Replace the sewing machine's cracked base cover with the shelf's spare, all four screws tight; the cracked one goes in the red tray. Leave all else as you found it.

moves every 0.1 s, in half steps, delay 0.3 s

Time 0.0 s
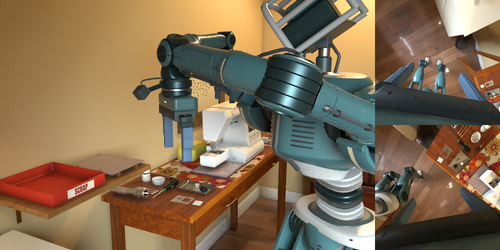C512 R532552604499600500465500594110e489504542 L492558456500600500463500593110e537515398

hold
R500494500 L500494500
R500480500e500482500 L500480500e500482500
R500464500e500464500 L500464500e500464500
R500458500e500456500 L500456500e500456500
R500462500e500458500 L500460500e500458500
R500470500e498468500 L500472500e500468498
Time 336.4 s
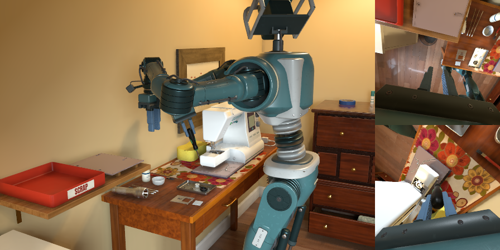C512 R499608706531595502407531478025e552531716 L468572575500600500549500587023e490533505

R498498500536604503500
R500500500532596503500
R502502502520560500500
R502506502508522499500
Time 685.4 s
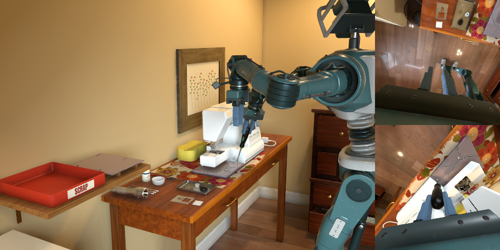C512 R568608712475595517408483464025e644542742 L542572591500600500550500587023e565533521

R498504500485560511500
R498506500494522505500
R498504500
R500504500500500500500
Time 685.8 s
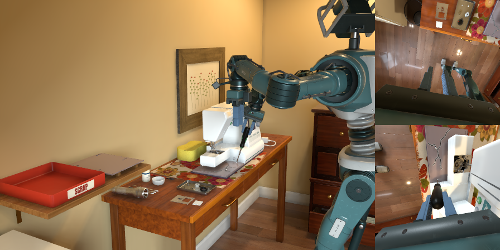C512 R567608712475595517411470536025e645547741 L542572591500600500550500586023e565533521

hold
hold
R500504500511456491500
R500504500523412484500
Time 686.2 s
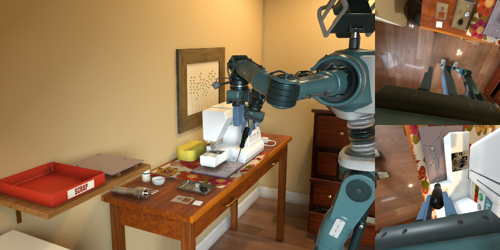C512 R567609712475595518414470540025e645548741 L543572591500600500550500586023e565533521

R500504500526398482500e494472503
R500504502526396480500
R500504502526396480500
R500504502526396482500
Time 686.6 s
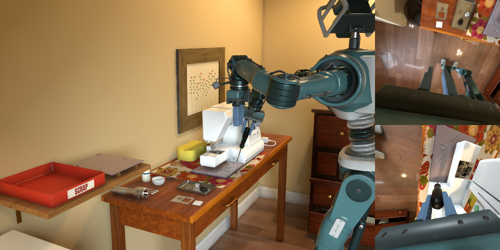C512 R567609712475595518403476489025e644544741 L543572591500600500550500586023e565533521

R500504502526398482500
R500504502526398480500e492476499
R500504502526396480500
R500504502526396482500
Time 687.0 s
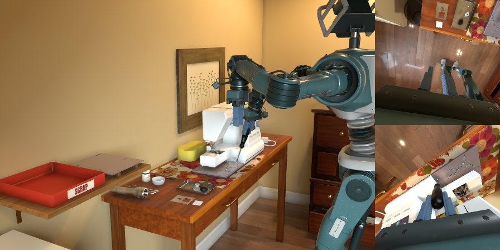C512 R568609712475595518438498421025e643540741 L543572591500600500550500586023e565532521

R500504502526396482500
R498504500526398480500e492478497
R498504500526398480500
R500504502526396482500
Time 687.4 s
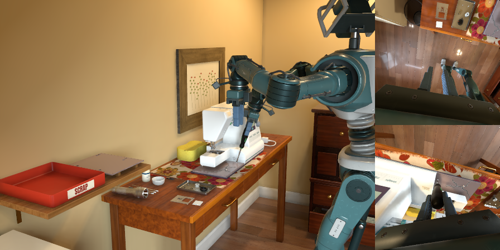C512 R568609712475595518513521403025e642535741 L543572591500600500550500587023e565533521

R500504502526396482500e496478496
R498504502526398482500
R498504500526398480500
R498504502526398480500
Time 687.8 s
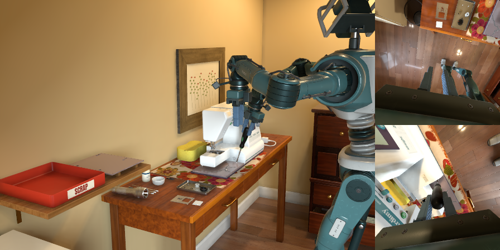C512 R568609712475595518572531438025e641532741 L543572591500600500550500586023e565533521

R498504502526396482500e493478495
R498504502526396482500
R498504500526398482500
R498504500526398482500
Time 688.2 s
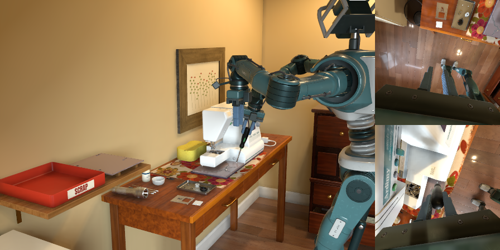C512 R567609712475595517595521522025e639526739 L543572591500600500550500586023e565533521

R498504500526398482500
R498504500526396482500e489482491
R498504500526396482500
R498504500526398482500
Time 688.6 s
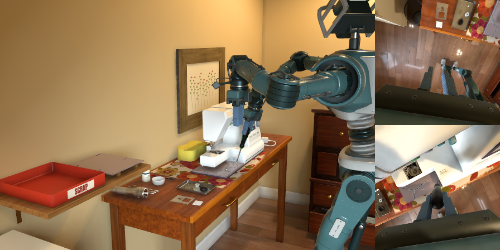C512 R567609712475595517553498585025e637522738 L543572591500600500550500586023e565533521

R498504500526398482500
R498504500524404482500
R498500500517440488500
R500498500504486500500
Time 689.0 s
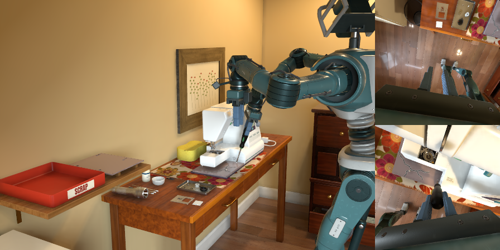C512 R567609712475595517477477595025e636518736 L543572591500600500550500586023e565533521

R500496502491540509500e504496502
R498496502479582516500
R498498500474600518500
R500500500474602520500
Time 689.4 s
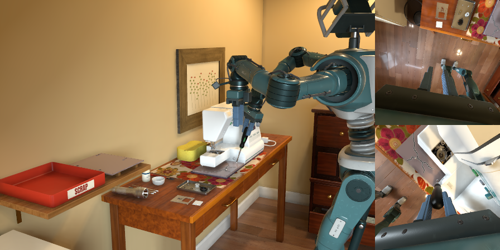C512 R567608712475595517458473586025e635518736 L542572591500600500550500586023e565533521

R502500500474602520500
R502500500474602518500e505512506
R500500500474602518500
R500498500474602520500
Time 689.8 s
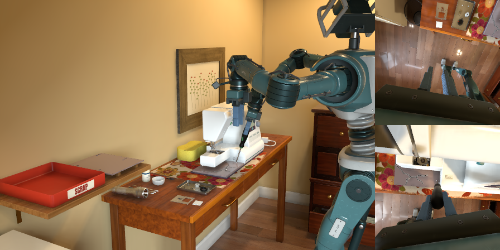C512 R567608712474595518540494592025e637521738 L542572591500600500550500587023e565533521

R502500500472602521500
R500500500472602521500
R500500500474604518500e504514504
R500500500474604518500
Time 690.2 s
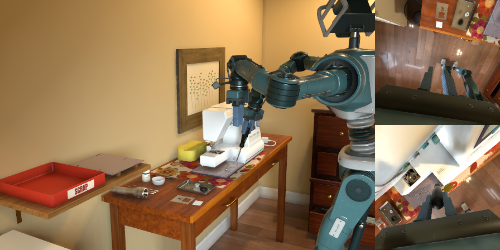C512 R567608712474595517591518537025e639525739 L542572591500600500550500586023e565532521

R500500498474602518500
R502500500474602518500
R502500500474602520500e509514505
R502500500474602520500
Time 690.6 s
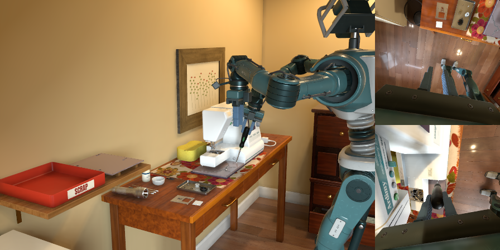C512 R567608712475595517590529468025e639527740 L542572591500600500550500587023e565533521

R500498500474602518500
R500500498474604518500
R500500498474604518500
R500500498474602518500e502516500
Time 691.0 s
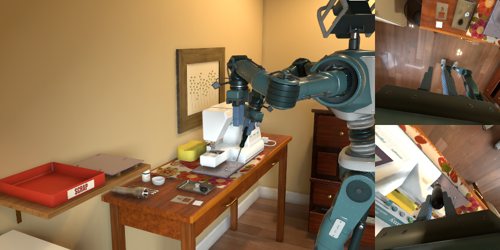C512 R568608712475595517527524407025e641533741 L542572591500600500550500586023e565533521

R500500500474602520500
R500500500474604520500
R500500500474604518500
R500500500474602518500e506518501
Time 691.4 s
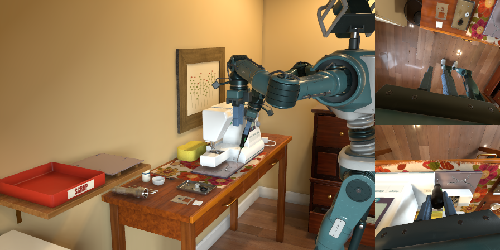C512 R567608712475595517451503413025e642537741 L542572591500600500550500586023e565532521

R500500500474602518500
R500498500474602518500
R500500500474602518500
R500502500476596518500e506518499
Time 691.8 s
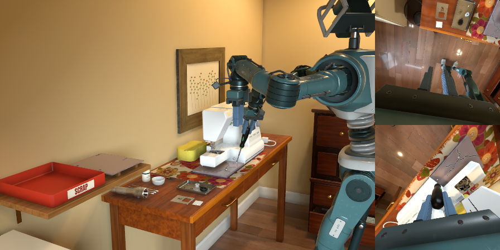C512 R568608712475595517406480473025e644542742 L542572591500600500550500586023e565533521

R498504500485560511500
R498506500494522503500
hold
R500504500500500500500
